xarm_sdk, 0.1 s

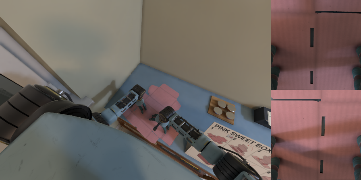R 355 -22 15, 0 0 -100, 23 97 0, 112, tips 19 -66 131, 19 67 131, -19 67 131, -19 -66 131. L 403 182 15, 0 0 -100, 22 97 0, 112, tips 19 66 131, 19 -66 131, -19 -66 131, -19 67 131. Base. Head 30 58. Camera 110 36 776, 46 26 -85, 50 -87 0
right.set_servo_cartesian([355.0, -22.2, 14.9, 179.9, 0.0, 167.0])
right.set_gripper_position(850)
right.move_thumb(18.6, -65.9, 131.1)
right.move_index(18.6, 67.0, 130.8)
right.move_middle(-18.6, 66.7, 131.1)
right.move_ring(-18.6, -66.1, 131.0)
left.set_servo_cartesian([403.2, 182.4, 15.1, 179.9, 0.1, 167.1])
left.set_gripper_position(850)
left.move_thumb(18.7, 66.3, 131.1)
left.move_index(18.6, -65.5, 131.5)
left.move_middle(-18.6, -65.8, 131.1)
left.move_ring(-18.6, 66.6, 131.0)
base.move(0.0, 0.0, 0.0)
head.move(30.1, 58.1)

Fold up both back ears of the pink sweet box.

right.set_servo_cartesian([355.3, -24.5, 21.4, 180.0, 0.0, 167.3])
right.set_gripper_position(702)
right.move_thumb(18.6, -53.9, 131.1)
right.move_index(18.6, 54.0, 130.8)
right.move_middle(-18.6, 53.8, 131.1)
right.move_ring(-18.6, -54.0, 131.0)
left.set_servo_cartesian([401.6, 181.5, 22.4, 179.7, -0.1, 167.3])
left.set_gripper_position(705)
left.move_thumb(18.5, 53.8, 131.0)
left.move_index(18.6, -54.5, 130.5)
left.move_middle(-18.6, -53.8, 131.1)
left.move_ring(-18.6, 53.8, 131.0)
base.move(0.0, -0.1, 0.0)
